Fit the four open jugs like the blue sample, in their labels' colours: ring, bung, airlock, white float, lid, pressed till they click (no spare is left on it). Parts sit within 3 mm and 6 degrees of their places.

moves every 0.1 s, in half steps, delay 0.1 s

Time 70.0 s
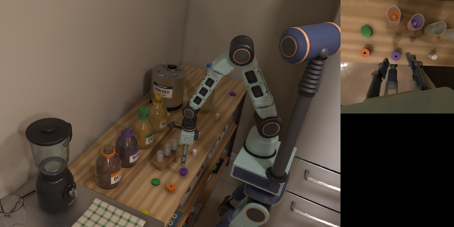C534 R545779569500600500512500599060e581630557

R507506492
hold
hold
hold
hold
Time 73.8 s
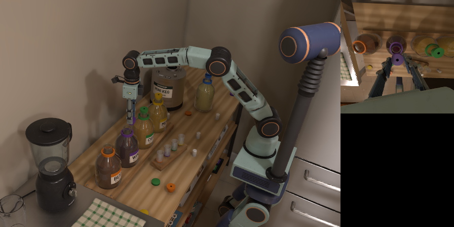C534 R477730578501600500514500599039e561645559

R490500501
hold
hold
hold
hold
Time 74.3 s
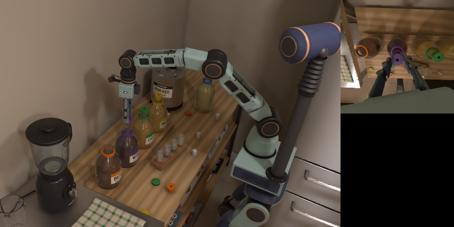C534 R474730579500600500514500599039e559648560

hold
R500516500e496502491
R501530498e494506490
R501532498e496506495
R502526501e496504500
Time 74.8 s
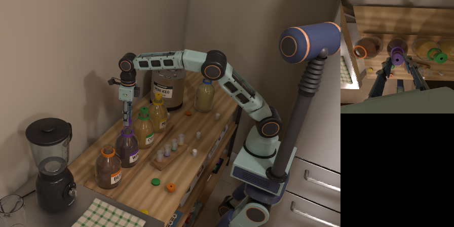C534 R474734578500600500514500599039e558648558

R500526500
R500532500
R500534500
R500530500
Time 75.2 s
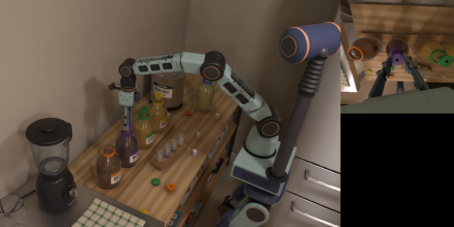C534 R475739579500600500514500599039e557649558

R500532500
hold
R500528500
hold
R500526500
R500518500
